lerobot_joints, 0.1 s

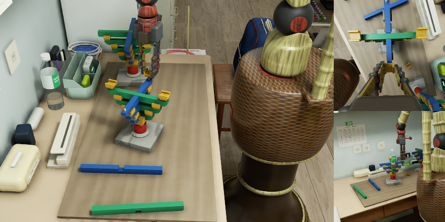R joints 0 8 26 108 1 38 -68, 514 0 252, 0 1 -100, 92 -39 0, 29. Torso joints 263. Camera 493 1158 955, -3 -79 -61, -100 4 0
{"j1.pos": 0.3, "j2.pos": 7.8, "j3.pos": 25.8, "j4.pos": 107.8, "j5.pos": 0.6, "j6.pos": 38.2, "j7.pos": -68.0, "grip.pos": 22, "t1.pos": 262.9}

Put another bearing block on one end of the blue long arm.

{"j1.pos": 0.2, "j2.pos": 8.6, "j3.pos": 25.8, "j4.pos": 107.2, "j5.pos": 0.5, "j6.pos": 38.6, "j7.pos": -67.8, "grip.pos": 1, "t1.pos": 262.9}
